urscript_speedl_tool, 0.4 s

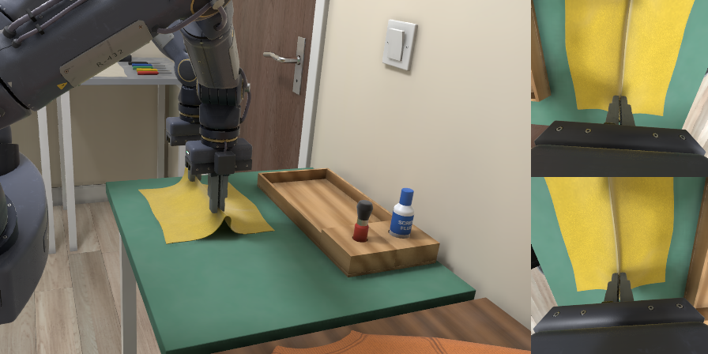R -57 409 905, 1 100 1, 93 -2 38, 2. L -116 409 1050, 2 100 0, -92 2 -39, 2. Base. Camera 455, 3 36 93, 100 -8 0

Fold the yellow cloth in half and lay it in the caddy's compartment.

speedl(in_tool([-0.019, 0.065, -0.207, -0.13, 0.00, 0.00]), a=5) # right
rq_move(242) # right
speedl(in_tool([0.021, -0.063, -0.208, 0.14, 0.00, 0.00]), a=5) # left
rq_move(255) # left
set_base([0.000, 0.000, 0.000])
